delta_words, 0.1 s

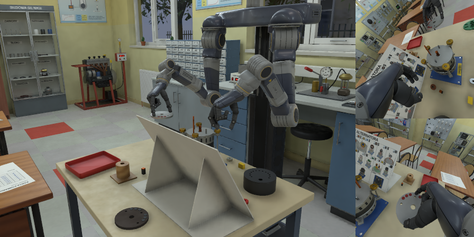R -82 339 1289, 25 92 -29, -76 0 -65, 54, tips 15 1 125, 16 93 126, 7 45 63, -10 43 56, -22 41 51. L 158 323 1010, 0 100 0, 99 0 -17, 34, tips 16 -22 124, 24 -71 126, 6 -71 125, -10 -40 66, -21 -39 60. Base. Camera 1360, -1 28 96, 100 3 0

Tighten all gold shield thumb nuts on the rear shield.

R right 31 up 17 near 27 cw 3 tipright 1 close 15t501527499i501472499m500500500r500499501l500500500 L right 33 up 1 near 22 tipaway 0t500500500i500500500r500500500l500500499
